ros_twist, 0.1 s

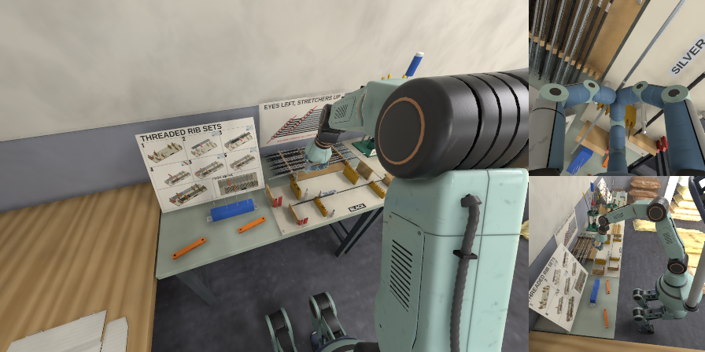R 534 -156 98, 22 0 -98, -98 -1 -22, 1, tips 0 -10 131, 7 5 132, -6 4 133. Base. Head -18 45. Camera 86 185 586, 67 -22 -71, -31 -95 0

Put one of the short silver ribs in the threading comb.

twist: {linear: {x: 0.010, y: 0.003, z: -0.105}, angular: {x: 0.00, y: 0.00, z: 0.04}}
gripper: {position: 0.000}
thumb: {thumb_x: 0.000, thumb_y: 0.000, thumb_z: 0.000}
index: {index_x: 0.000, index_y: 0.000, index_z: 0.000}
middle: {middle_x: 0.000, middle_y: 0.000, middle_z: 0.000}
cmd_vel: {linear: {x: 0.000, y: 0.000}, angular: {z: 0.00}}
head: {pan: 0.00, tilt: 0.00}
